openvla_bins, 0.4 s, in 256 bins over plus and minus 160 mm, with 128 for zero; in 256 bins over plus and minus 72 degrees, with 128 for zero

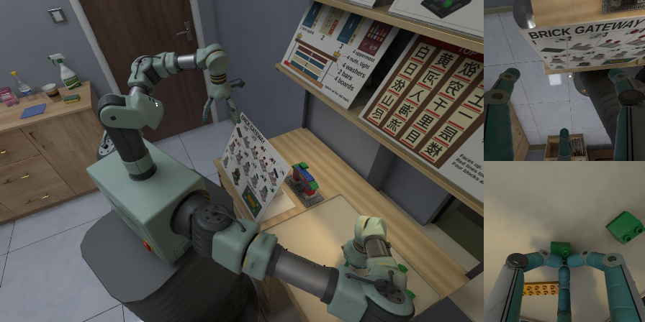R 385 368 900, 7 72 69, 36 63 -69, 10, tips 0 -12 133, 12 7 133, -11 6 133. L -76 -198 1082, 8 71 70, 76 41 -51, 142, tips 0 82 147, 71 -41 147, -71 -41 147. Base. Camera 944, -8 -71 -70

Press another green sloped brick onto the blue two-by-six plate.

128 128 128 128 128 128 0 128 130 127 126 126 126 131 126 126 128 128 128 128 128 128 255 128 128 128 128 128 128 128 128 128 128 128 128
